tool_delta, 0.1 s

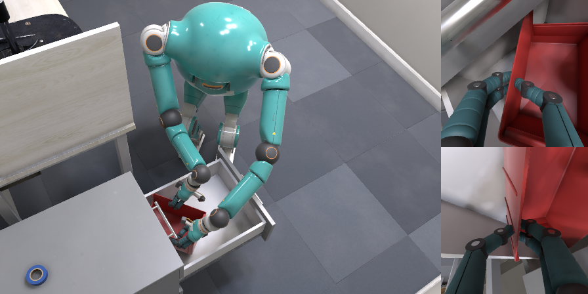R -62 1605 778, -45 89 -9, -25 -22 -94, 0, tips 0 -8 144, 12 6 146, -12 6 146. L -39 1602 617, -65 76 -8, 17 24 96, 0, tips 0 7 144, 12 -8 146, -12 -7 146. Camera 1711, 7 83 55, 100 -8 0

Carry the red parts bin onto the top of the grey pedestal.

R504495483500500500500t500522487i500482491m500482491 L500503484500500500500t500478486i500520490m500519490
